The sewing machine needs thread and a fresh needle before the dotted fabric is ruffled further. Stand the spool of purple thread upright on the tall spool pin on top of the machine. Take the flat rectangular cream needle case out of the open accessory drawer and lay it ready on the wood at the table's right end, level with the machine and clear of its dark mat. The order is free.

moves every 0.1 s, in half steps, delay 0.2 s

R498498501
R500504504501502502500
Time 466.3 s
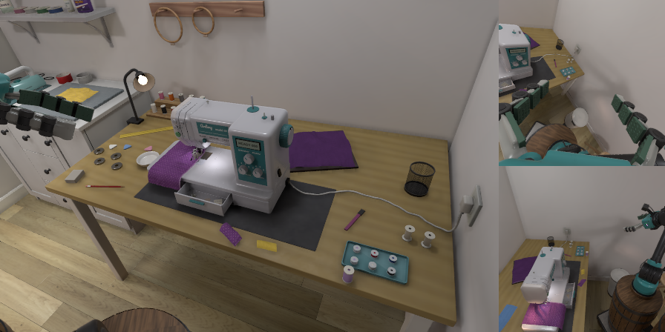C538 R435550350585552510529471409116

R502512510503506503500
R504526522508512505500
R506544534514520510500
R507554542516526515500
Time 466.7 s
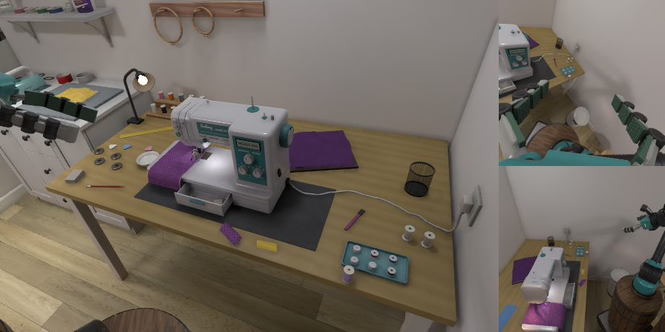C538 R436553352584554508525475406116

R507560547519528516500
R508562550519528516500
R508564550519526516460
R507564548519526516460
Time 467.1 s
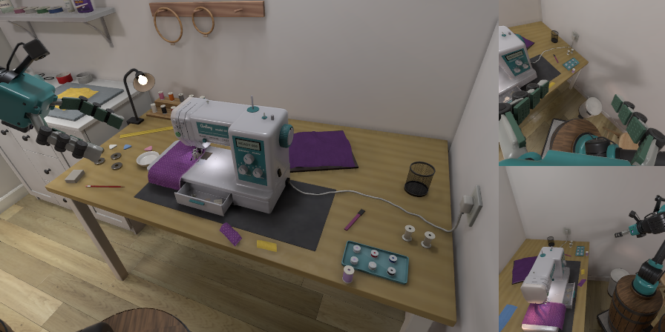C538 R438567362578563498506490401116

R509562548521528516460
R507562548521528516500
R507562548520528518500
R507562548520528518460
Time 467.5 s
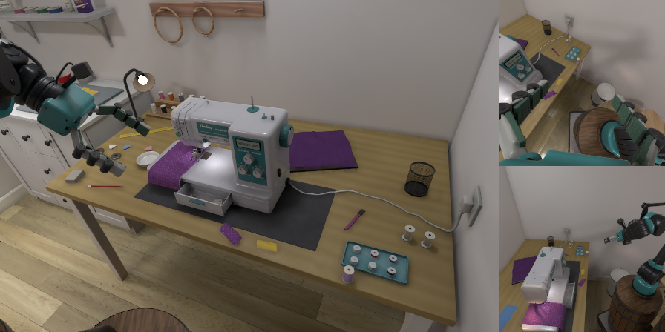C538 R440582373569572492484504401112

R507562548519528516460
R509562548519528516460
R509562548521528516464
R509562548521528516500
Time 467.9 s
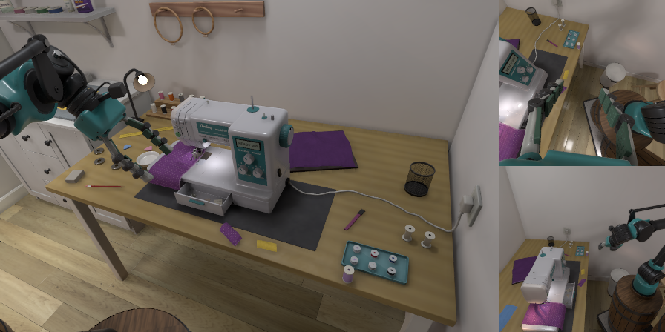C538 R443598385555583489459516410051

R507560548519526516500
R507560548519528516500
R509560548521528516500
R509562548521528516500
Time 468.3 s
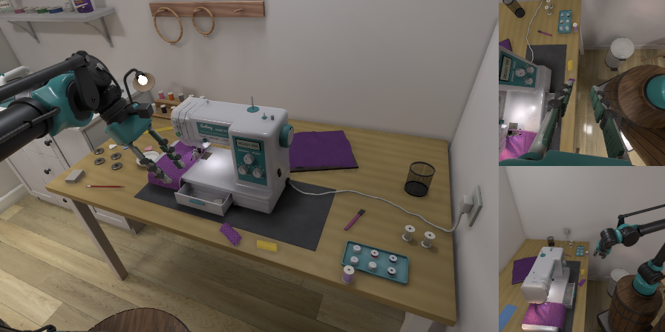C538 R445611395544589490440521423037

R507562548519528516500
R507560548519528516500
R509560548521528516500
R509560548521528516500
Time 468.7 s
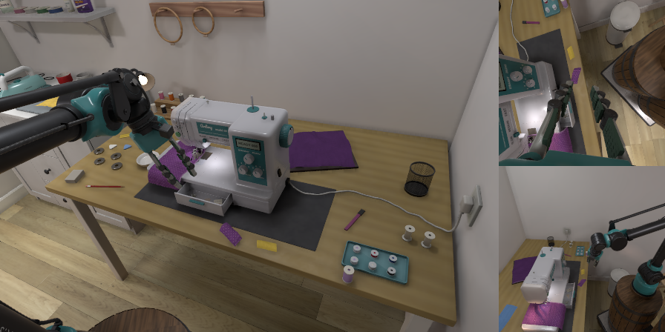C538 R447625406531595495422523441037

R509560548519528516500
R509560548519528516500
R509560548521528516500
R507560548521528516500
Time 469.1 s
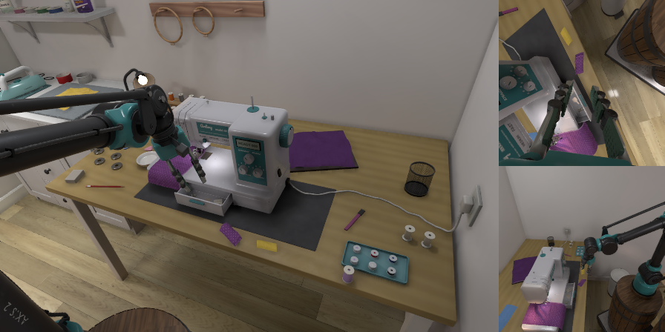C538 R450639417519598504409520463037

R507560548519528516500
R509560548519528516500
R509560548518528515500
R510558545518528515500
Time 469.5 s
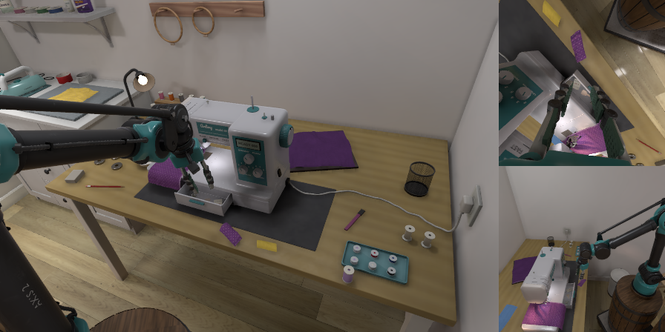C538 R452654428509598516402512487037

R510554543518526515500
R506540534515522511500
R504524522509514507500
R502512510506506504500
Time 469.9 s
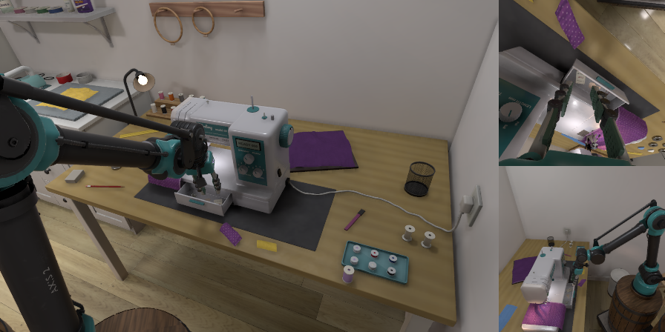C538 R454666438504596527400502508037

R501502502503502501500
hold
hold
hold
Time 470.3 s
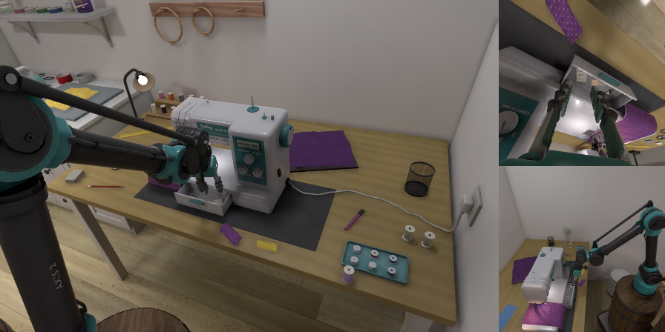C538 R455668439503596529401500511037

hold
hold
R497496497
R497494497
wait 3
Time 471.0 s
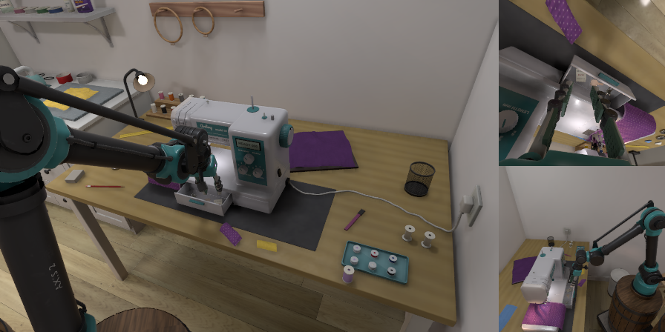C538 R454667439503596529401500511037

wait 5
R498504501504500499500
R496512501509500496500
R493520505515502494500
R493528509519502493500
R495528510515502494500
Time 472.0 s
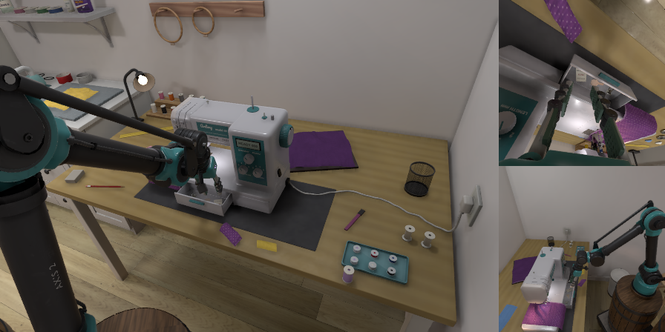C538 R454670440505594533401501511037

R498524507
R503524507502500499500
R504526511
R504526511
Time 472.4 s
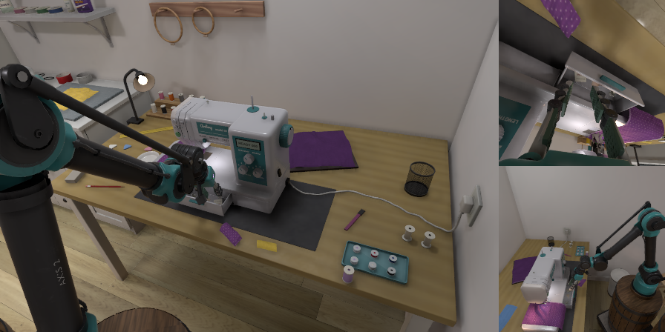C538 R453676442508591541401503512037

R504526509
R505520507
R504514505
R501510504
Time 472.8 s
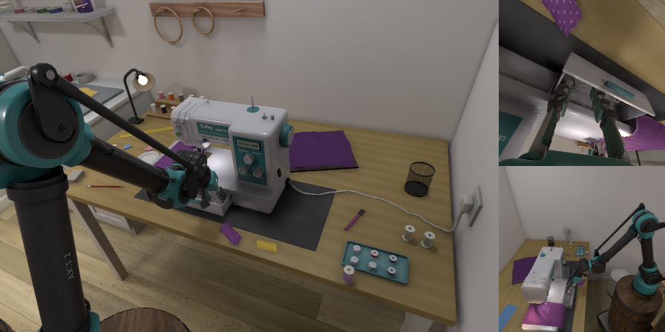C538 R455683445508591541401503512037

R501508502
R500504500494494502500
R499500498487488505496
R499498496482484504500
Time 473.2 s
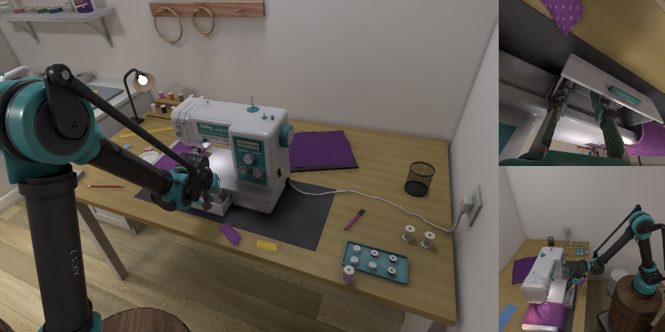C538 R455686446508591541401503512037

R499498496482484504500
R499498496484486504500
R499496496488490502500
hold
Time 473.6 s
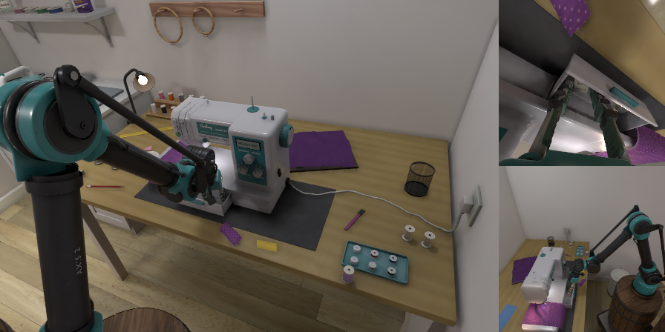C538 R455686445500596530400500500033

hold
R499498498
R499498498500500500492
hold
hold
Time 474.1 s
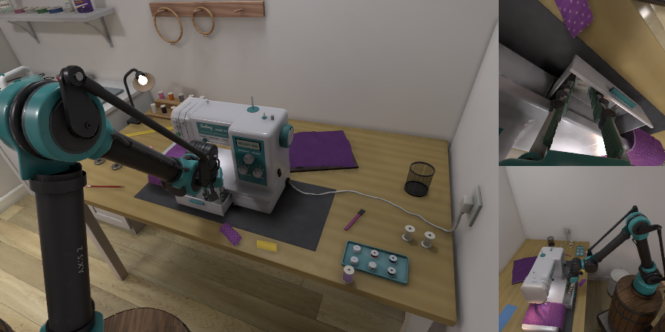C538 R455686445499597526400499497033

hold
hold
hold
hold
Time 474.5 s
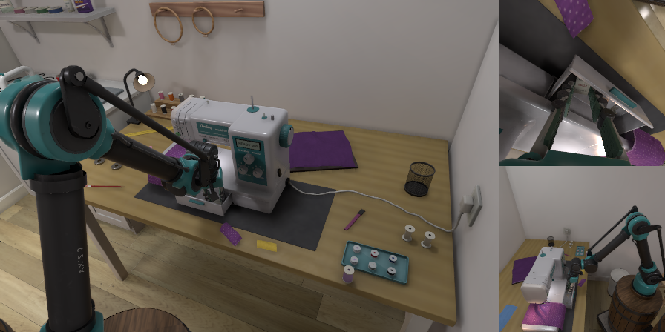C538 R455686445499597526400499497029

R499496498500500500495
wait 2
R499494496502504499500
R499490496502510499500
R499482496500520500500
R498474494500528500500
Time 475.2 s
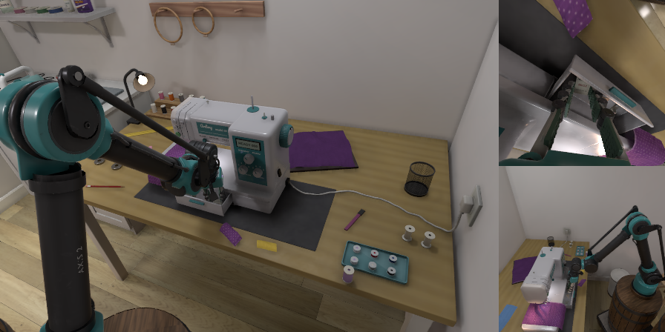C538 R455685445500597526400500500029

R497466493499534498500
R498460494500536500500
R499450496500534500500
R500438496500532500500
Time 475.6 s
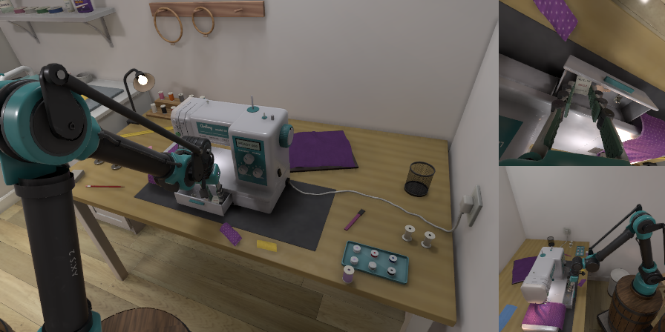C538 R455679444506597525403500525029

R504434494502532499500
R515440488502532499500
R543456471500526500500
R572470454500516500500
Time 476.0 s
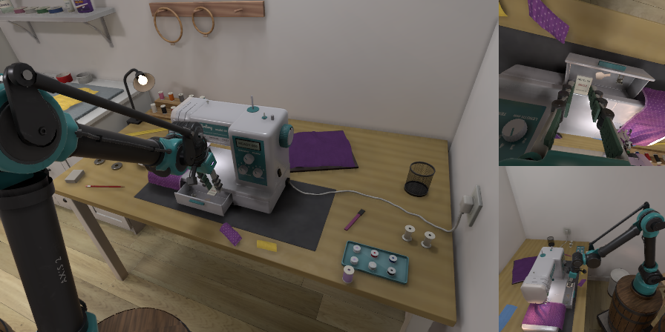C538 R456665443512597523412500548029

R588482444500512500500
R592492442499512498500
R592496442499512498500
R592496442499512498500
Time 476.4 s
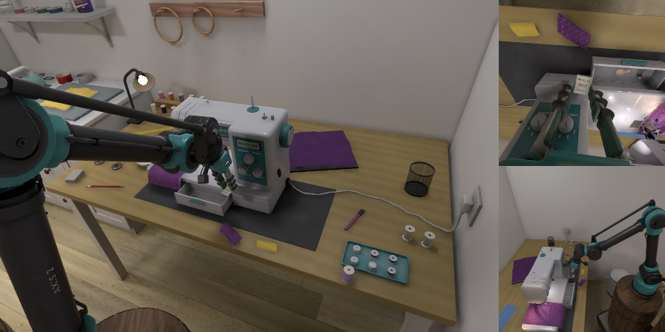C538 R474661432514597521418499558029

R593496446499512498500
R596496449499512498500
R598498455499512498500
R600502460499512498500
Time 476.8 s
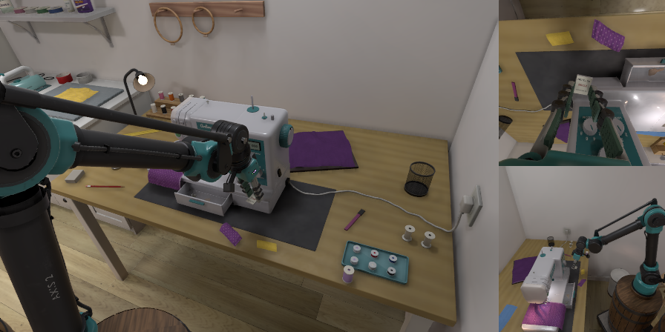C538 R495661420516597520424499565029

R603504468499510498500
R605504472499510498500
R604506476499512498500
R606508482499512498500
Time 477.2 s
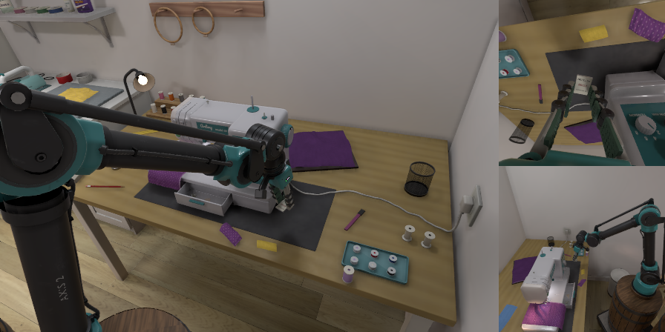C538 R518662412517597519430499571029

R608510487499512498500
R607512490499510498500
R607512494499510498500
R606514497499512498500
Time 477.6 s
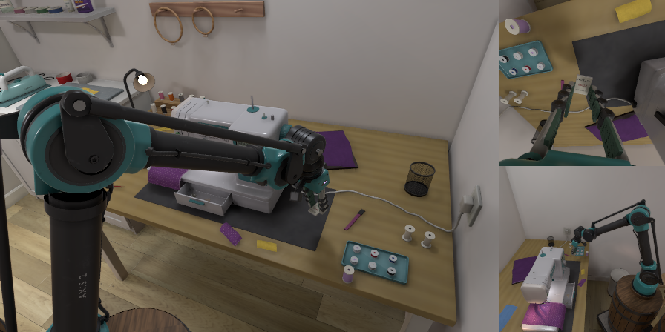C538 R542664408519597517436499577029

R606514497501512497500
R604518498501512497500
R594534499499510498500
R580550498499510498500
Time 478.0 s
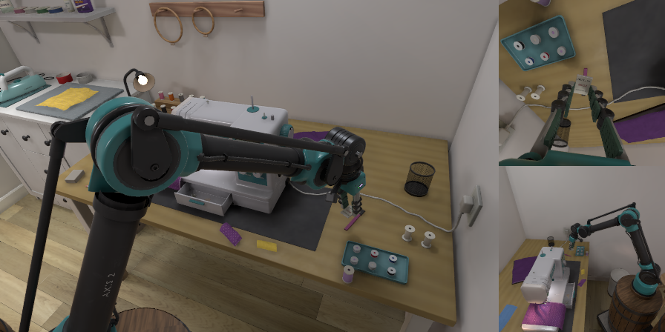C538 R565668408520597515443499582029

R557564498
R533572498
R515562499
R504546499
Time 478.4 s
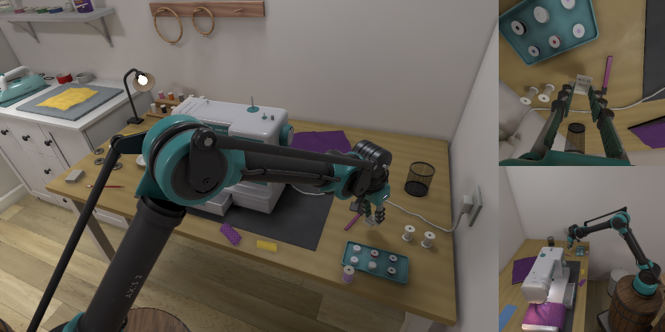C538 R579683407521597514447500585029

R497530499
R497516499
hold
hold
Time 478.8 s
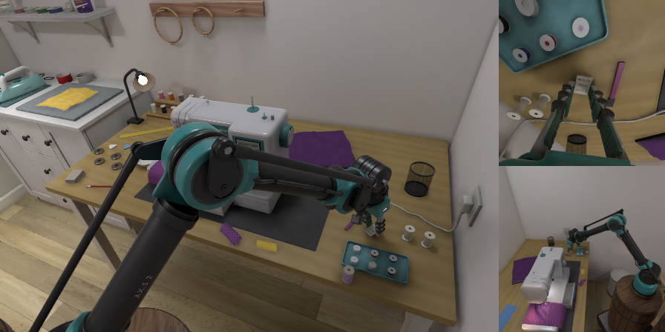C538 R580691407522597514447500585029

R498498501500500500513
hold
hold
R499498498
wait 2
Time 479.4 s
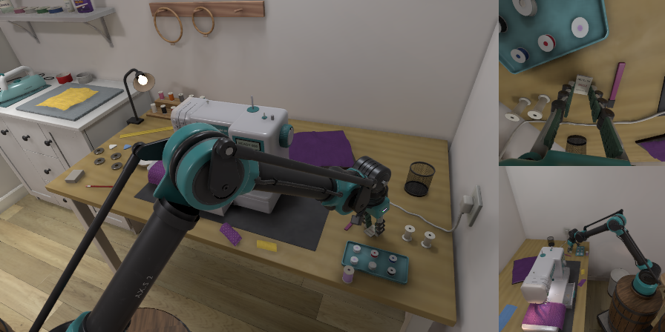C538 R580691407522597514447500585033

R497494499
R497484499
R497470499
R499452498502502499500
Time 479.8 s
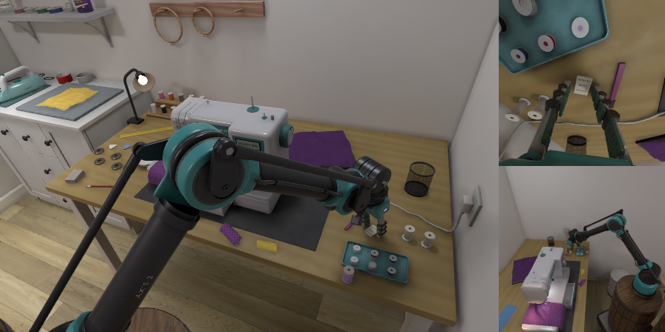C538 R580690407522597514447500585042

R497434497501504497500
R486420486500504496500
R474420471502504495500
R457444448503504497500
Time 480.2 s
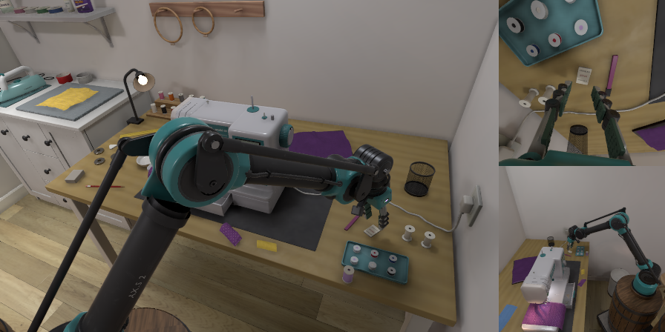C538 R578677406523596513449500586042

R441472433503504497500
R434488426503504497500
R433494425501504497500
R433496425501504497500
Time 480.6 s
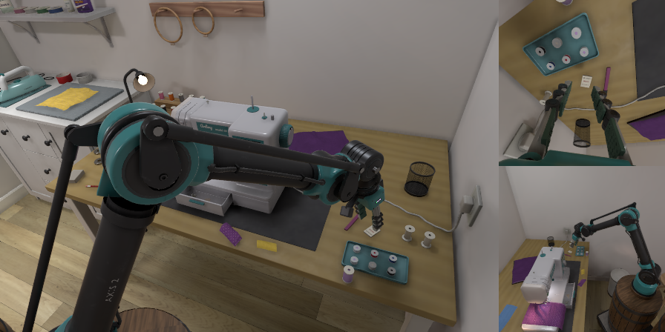C538 R567670393526595515452500587042

R431498425501504497500
R433500425501504497500
R437502429499504498500
R453514443499504498500
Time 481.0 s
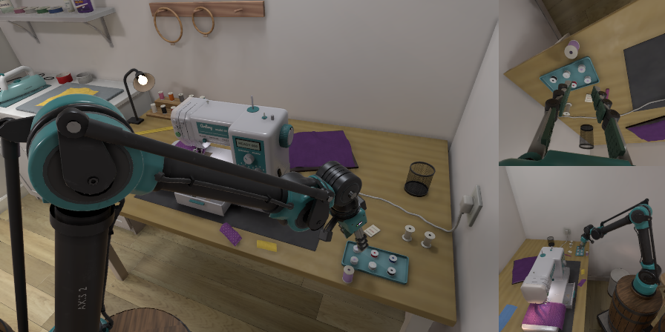C538 R552670376529594516454499589042

R470528460
R486530480500502500500
R498524494
R502512499
